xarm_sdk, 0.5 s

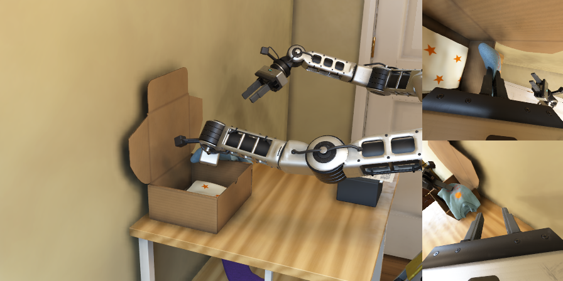R 603 -369 226, 64 52 -57, 63 -78 0, 41. L 657 -71 144, 24 -82 -51, -10 -55 83, 5. Base. Camera 337 1217 652, 23 -91 -34, -97 -24 0
right.set_servo_cartesian([602.8, -369.0, 226.5, -179.6, -55.2, 38.7])
right.set_gripper_position(319)
left.set_servo_cartesian([657.4, -71.3, 144.3, 121.7, -12.2, 8.5])
left.set_gripper_position(39)
base.move(0.0, 0.0, 0.0)

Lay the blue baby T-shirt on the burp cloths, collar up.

right.set_servo_cartesian([602.8, -368.7, 226.8, -179.7, -55.2, 38.8])
left.set_servo_cartesian([662.5, -43.9, 134.2, 124.6, -13.1, 7.9])
left.set_gripper_position(26)
base.move(0.1, 0.0, 0.0)
